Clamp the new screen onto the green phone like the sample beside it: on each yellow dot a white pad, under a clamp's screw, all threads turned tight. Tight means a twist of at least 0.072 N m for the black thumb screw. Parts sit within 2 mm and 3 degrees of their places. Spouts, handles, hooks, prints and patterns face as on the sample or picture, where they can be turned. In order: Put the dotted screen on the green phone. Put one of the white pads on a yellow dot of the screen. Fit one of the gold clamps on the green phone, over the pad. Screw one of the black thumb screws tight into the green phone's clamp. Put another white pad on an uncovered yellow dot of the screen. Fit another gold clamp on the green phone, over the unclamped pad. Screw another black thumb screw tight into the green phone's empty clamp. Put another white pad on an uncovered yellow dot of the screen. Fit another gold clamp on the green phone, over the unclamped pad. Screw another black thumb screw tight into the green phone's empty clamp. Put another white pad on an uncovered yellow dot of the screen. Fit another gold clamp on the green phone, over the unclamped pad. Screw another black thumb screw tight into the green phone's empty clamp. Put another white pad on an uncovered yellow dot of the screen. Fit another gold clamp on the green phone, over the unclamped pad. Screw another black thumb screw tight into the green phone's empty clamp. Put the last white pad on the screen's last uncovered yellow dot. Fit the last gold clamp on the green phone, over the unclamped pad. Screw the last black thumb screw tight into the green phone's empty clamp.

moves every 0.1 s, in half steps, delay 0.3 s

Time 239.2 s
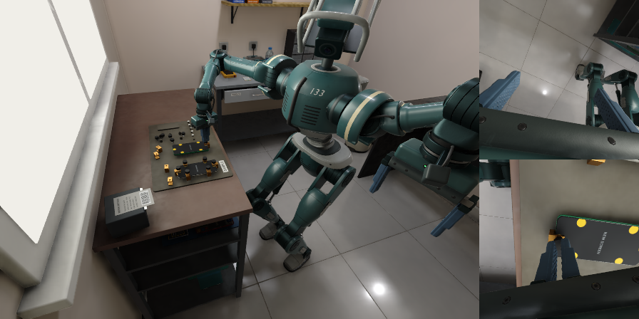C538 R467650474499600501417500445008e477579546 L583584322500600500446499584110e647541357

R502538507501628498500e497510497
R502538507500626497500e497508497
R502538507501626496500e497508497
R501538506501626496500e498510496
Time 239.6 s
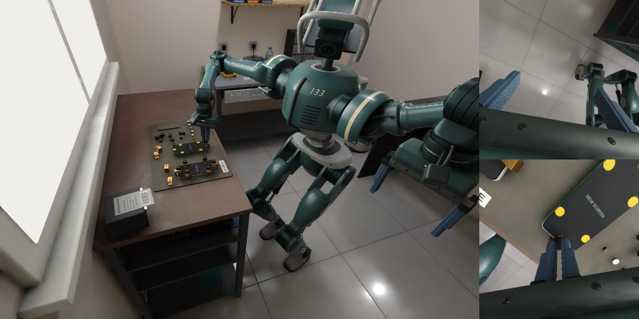C538 R467650474499600500405499531008e478581547 L583584322500600500446499584110e647541357

R501538506503626497500e497508495
R501538506501626498500e498510496
R499538507501628498500e498510496
R501538508500628497500e498510496
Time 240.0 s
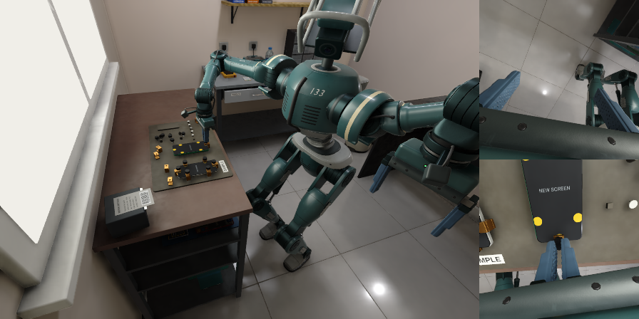C538 R467650474499600500464500593008e478580547 L583584322500600500446499584110e647541357

R501538508501628496500
R501538508501624496500
R501538508503608497500
R501538508503588497500
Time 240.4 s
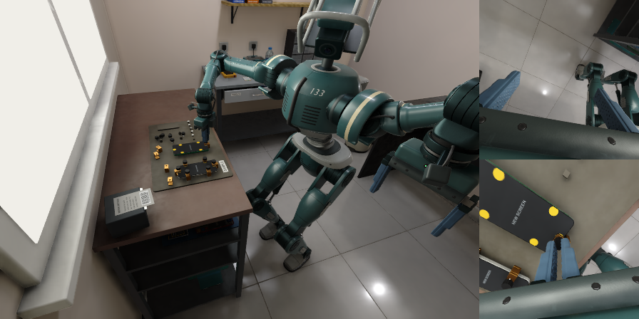C538 R467650474498600500551501586008e478581547 L583584322500600500446499584110e647541357

R501538508503554497500
hold
hold
hold
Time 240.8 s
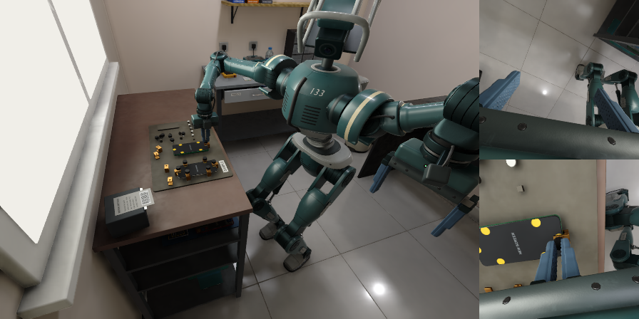C538 R467650474498600500594502533008e478582547 L583584322500600500446499584110e647541357

R499516504
R499498502
R495490503
R490488510
R474492528500500500500
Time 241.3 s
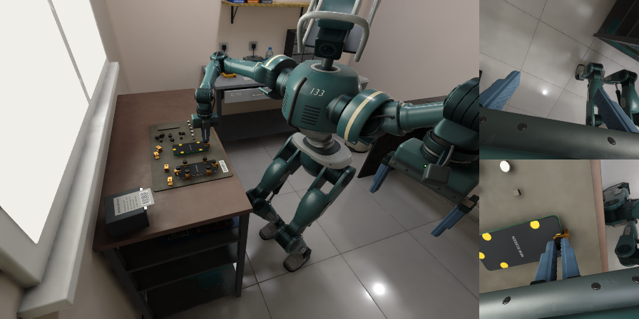C538 R467650474499600500595501530008e478582547 L582584322500600500446500584110e647541357

R458498548500498500513
R442502569
R437506578500496500500
R441516573
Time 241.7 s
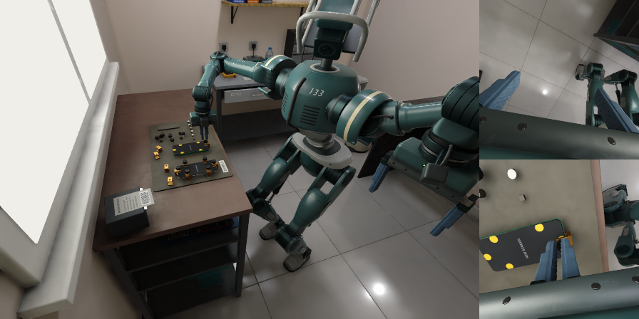C538 R464648477500600501596500529008e479581549 L582584322500600500446500584110e647541357

R449524559500498500500
R467522537
R485516519499498502500
R495508506
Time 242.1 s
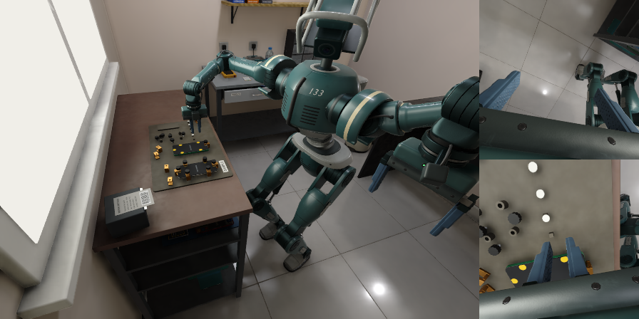C538 R452650492500600501595499531021e486582557 L582584322500600500446500584110e647541357

R499502502500500500500
hold
hold
R500506500
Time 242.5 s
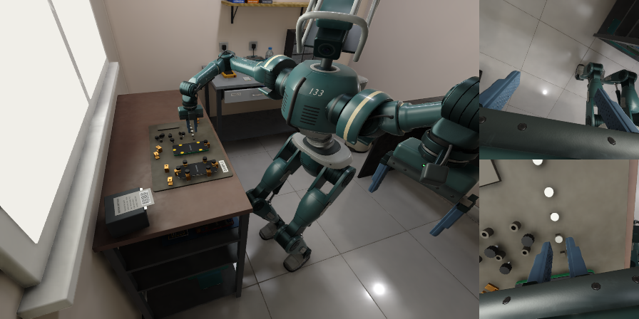C538 R447653498500600500595500533021e488583559 L582584322500600500446500584110e647541357

R500512500
R500516500
R500518500
R500518500
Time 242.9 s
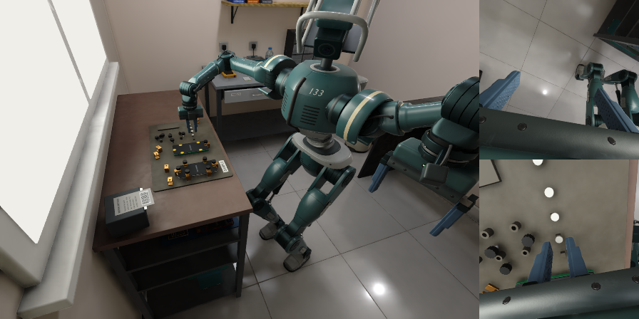C538 R447653498500600501595500532021e488583559 L582584322500600500446500584110e647541357

R500516500
hold
R500504500
hold
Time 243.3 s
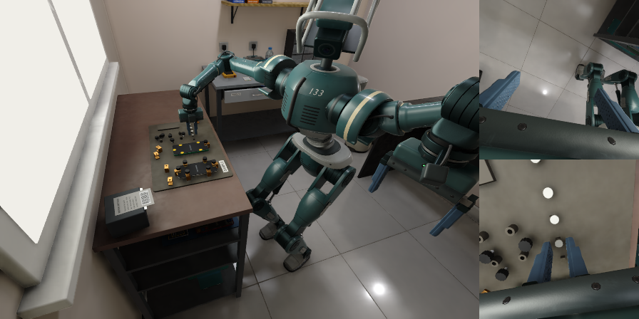C538 R447657498500600501595499532021e487583558 L582584322500600500446500584110e647541357

R500502500500500500487
hold
hold
hold
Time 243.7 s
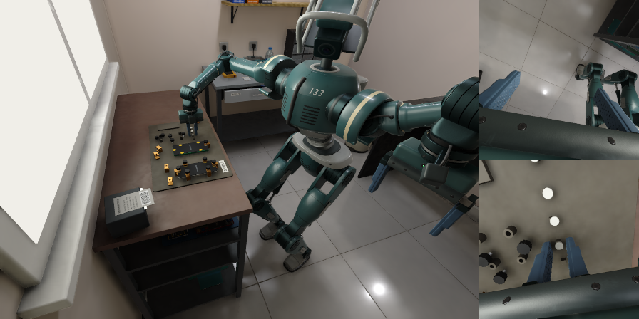C538 R447658498500600501595500532021e487584558 L582584322500600500446500584110e647541357

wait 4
R498490493
R492480481e486490486
R479478452e466488462
R467486424e447492436
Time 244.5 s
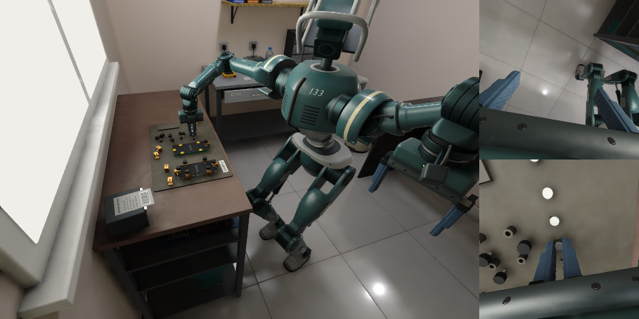C538 R447658498500600501595499532011e487584558 L582584322500600500446500584110e647541357

R458494399e437500413
R453496387e437498397
R455498394
R462500410
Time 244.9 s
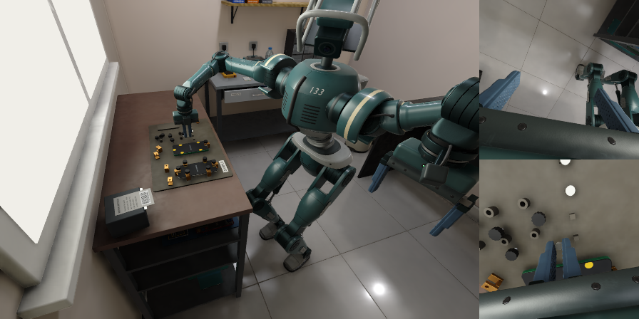C538 R442655486500600501595499532011e480582551 L582584322500600500446500584110e647540357

R477502440
R487500469
R495500491
hold
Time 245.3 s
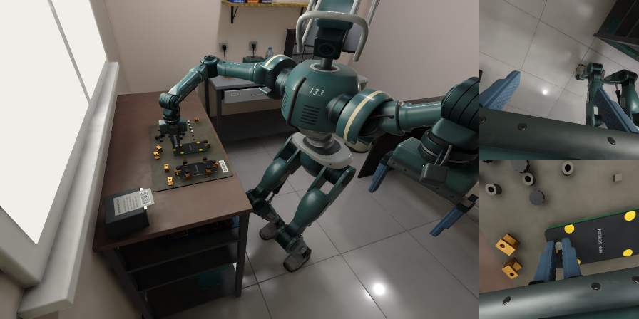C538 R433654465501600501595499532011e469582530 L582584322500600500446500584110e647541357

hold
hold
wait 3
R499500502
hold
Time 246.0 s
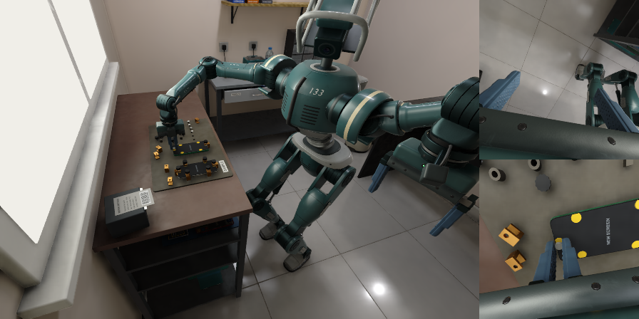C538 R432654463500600501595500532011e468582526 L582584322500600500446500584110e647541357

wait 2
R502504501
R502508501
R502510501
R500508500
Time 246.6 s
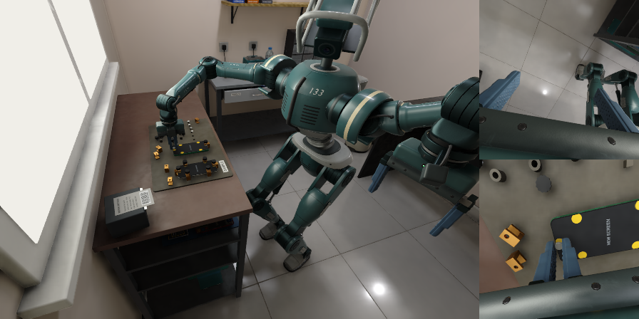C538 R432654463500600501595500532011e468582526 L582584322500600500446500584110e647541357

R500506500
R500504500500500500506
hold
hold
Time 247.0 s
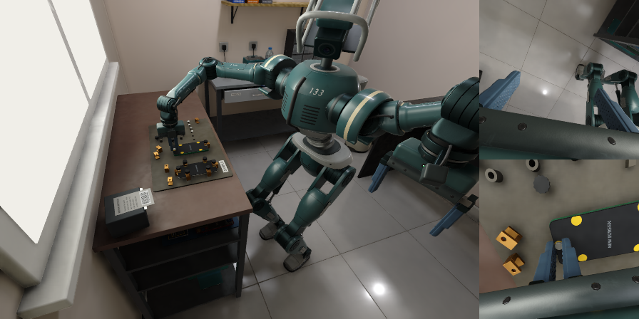C538 R432656463500600501595500532011e468583526 L582584322500600500446500584110e647541357

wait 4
R494488495500498500500
R485476490500492500500
R464470478500482500500
R444472467500474500509
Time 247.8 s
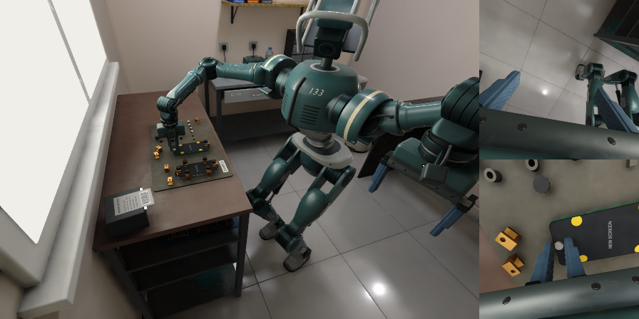C538 R432657463500600501595499532017e468583526 L582584322500600500446500584110e647541357

R435482460500470500500
R436494461500470500500
R456502472500478500500
R476502485500488500500
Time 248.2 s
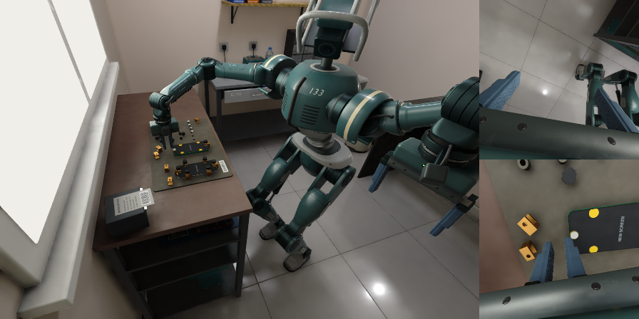C538 R425651459500600501590499543022e466582519 L582584322500600500446500584110e647541357

R489500494
hold
R500500500500500503500
hold
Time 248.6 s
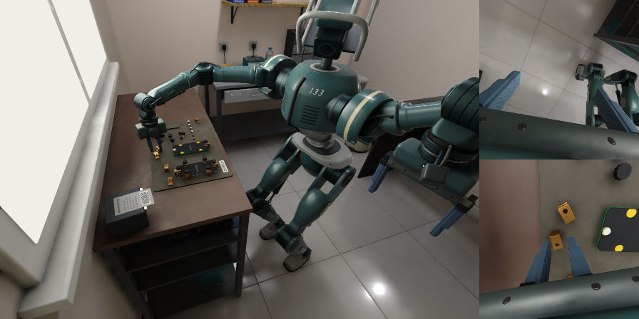C538 R415651453501600501582498557026e464583507 L582584322500600500446500584110e647541357

hold
R500506500
R497512500
R497518500
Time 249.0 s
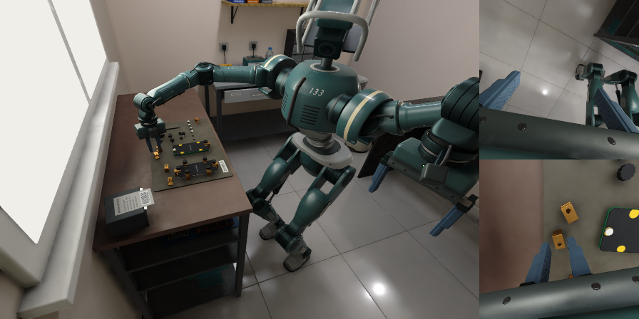C538 R414651453500600501582499558026e464583507 L582584322500600500446500584110e647541357

R500522500
R500520500
R500514500
R500508500
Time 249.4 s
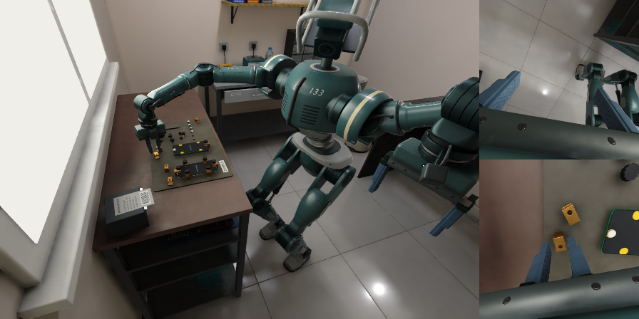C538 R414653453500600501582499558026e464584507 L582584322500600500446500584110e647541357

R500506500
hold
hold
R500500500500500500484
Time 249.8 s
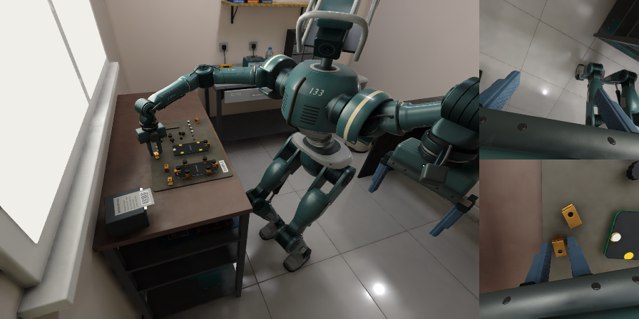C538 R414656453500600501582499558026e464586506 L582584322500600500446500584110e647541357

hold
hold
hold
hold
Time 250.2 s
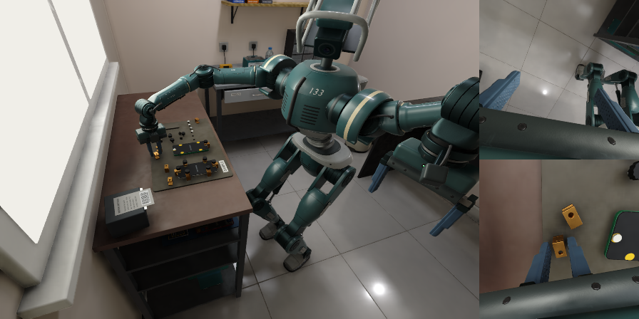C538 R414656453500600501582499558022e464586506 L582584322500600500446500584110e647541357

R500500500500500500494
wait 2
R502496501500496500500
R505494504500486500500
R511494509500464500500
R517496511500440500500
R521498515500418500500
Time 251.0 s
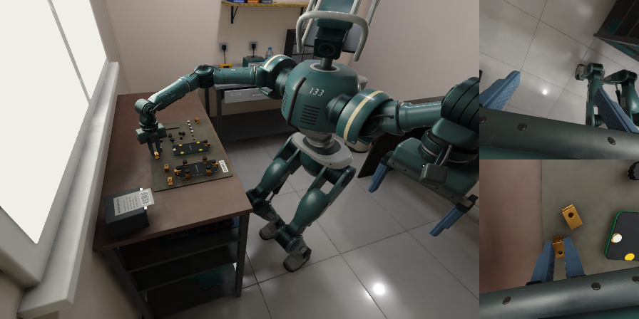C538 R414656453500600501581499559015e464586506 L582584322500600500446500584110e647541357

R526500519501406498500e502490530
R528500520501400498500
R528498520498400499500
R523500519498412499500
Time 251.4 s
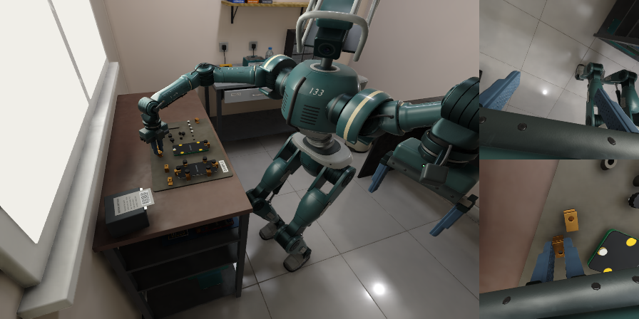C538 R417655455500600501552499586015e465585511 L582584322500600500446500584110e647541357

R519500515500426500500
R514500509500452500500
R507500504500476500500
R503500503500490500500
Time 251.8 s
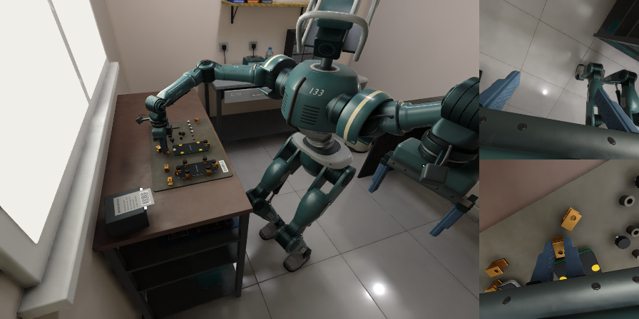C538 R423655459501600501484500599015e466584518 L582584322500600500446500584110e647541357

hold
hold
hold
R500504500
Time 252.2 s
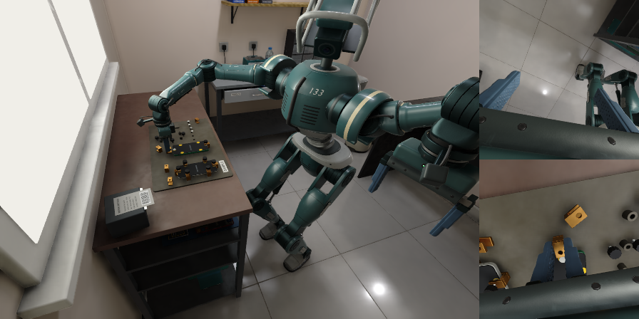C538 R425655461500600501461499592015e466584521 L582584322500600500446500584110e647541357

R502508501
R503510500
R503506500
R504504501
R507504504
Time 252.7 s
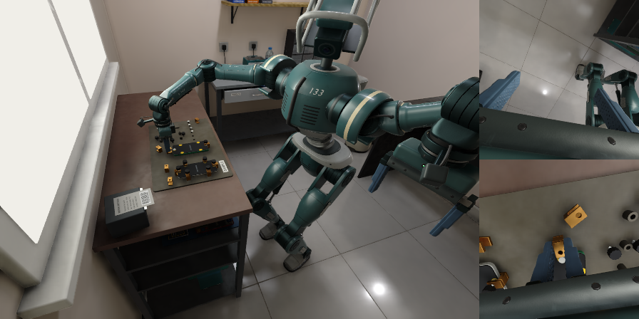C538 R425656461501600501461499592015e466584521 L582584322500600500446500584110e647541357

R512504504
R513504506
R516504505
R516504505
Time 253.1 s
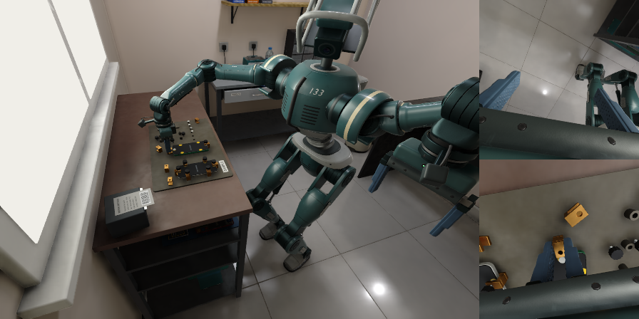C538 R426656461500600500461500592015e466584521 L582584322500600500446500584110e647541357

R513502506
R509502505
hold
R502502501501500498510
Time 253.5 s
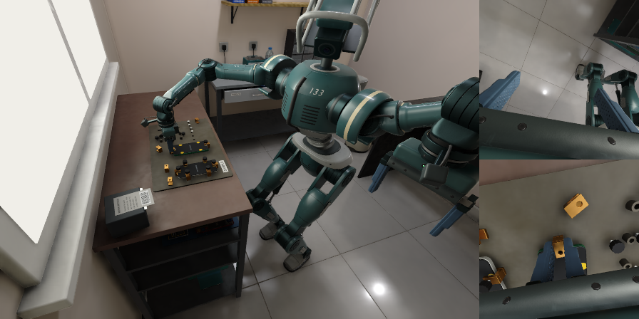C538 R429656462500600500461500592015e467584524 L582584322500600500446500584110e647541357

R500502500501500498507
hold
hold
R500498500
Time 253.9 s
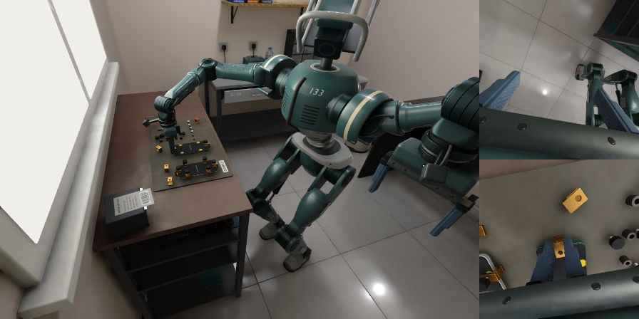C538 R430656462501600501461500592018e467584524 L582584322500600500446500584110e647541357

hold
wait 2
R499488502500494500500
R498476506500486500500
R496464515499464502500
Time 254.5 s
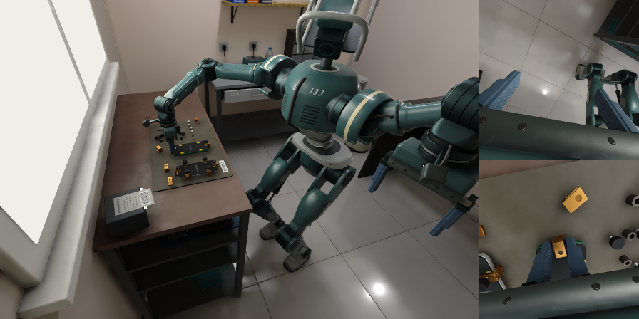C538 R430656462501600501461499592022e467584524 L582584322500600500446500584110e647541357

R495462525500440500505
R492474532500418500500
R490492538500406500500e510492526 Le500502500
R490500541500398500500e510494529
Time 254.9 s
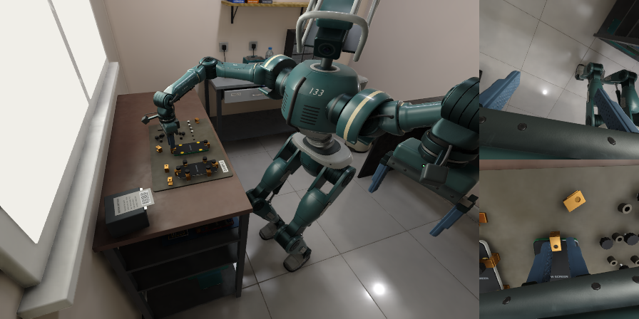C538 R429651464500600501444500583023e468583526 L582584322500600500446500584110e647541357

R490500541500396500500e510498526
R490502541500396500500e511498524
R488504540500400500500e509500523
R492508535500410500500
